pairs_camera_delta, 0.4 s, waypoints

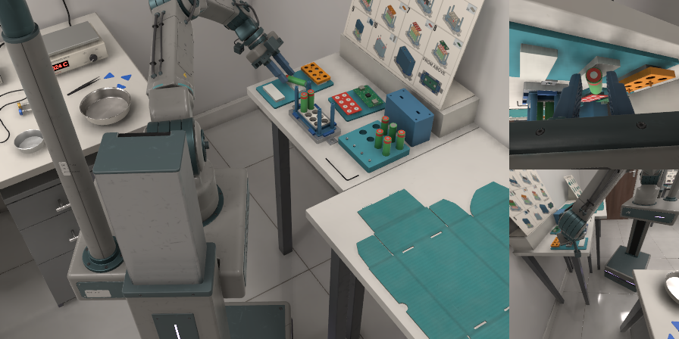R 92 -271 1779, 66 72 21, 51 -63 59, 28. Base. Camera 1899, -6 -71 -70

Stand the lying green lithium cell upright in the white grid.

position x=+3 y=+1 z=+0 rotation rx=+0.0 ry=+0.4 rz=+0.3 grip=-28 | base forward=+0 left=+0 turn_left=+0.0
